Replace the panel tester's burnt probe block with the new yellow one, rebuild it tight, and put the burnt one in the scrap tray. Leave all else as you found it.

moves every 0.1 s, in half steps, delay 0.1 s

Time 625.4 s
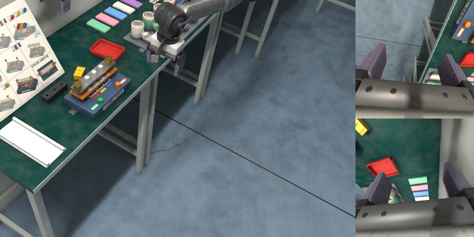C548 R409708557500600500414500551094e444648629 L512708487500600500414500551094e574656541

hold
R507506496
R533522481
R569546459
R596558443
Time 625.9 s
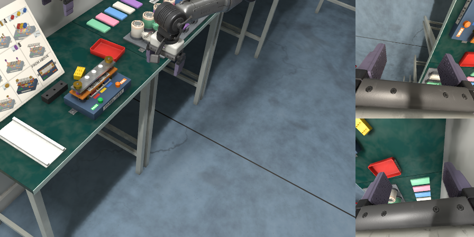C548 R413712554500600500414500551094e446649628 L512708488500600500414500551094e574656541

R597552445
R566532463
R527512484
hold
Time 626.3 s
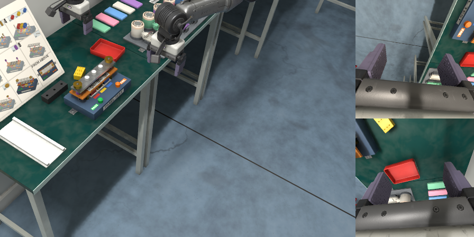C548 R430721545500600500414500551094e456654620 L512708487500600500414500551094e574656541

hold
hold
hold
B503500505
B510500513
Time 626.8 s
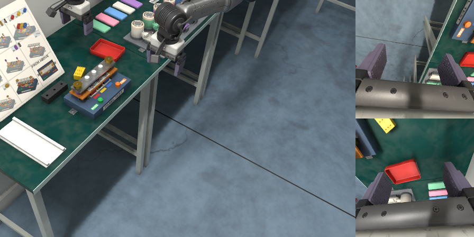C548 R430721544500600500414500551094e456655619 L512708487500600500414500551094e574656541

B517500523
B525500532
B532499541
B538497549
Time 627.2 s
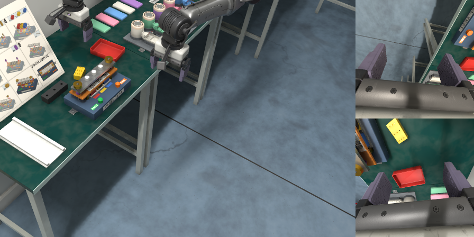C548 R432721531500600500411500545094e453655607 L517708479500600500411500545094e575656537

B544495557
B550493563
B555491569
B558487573
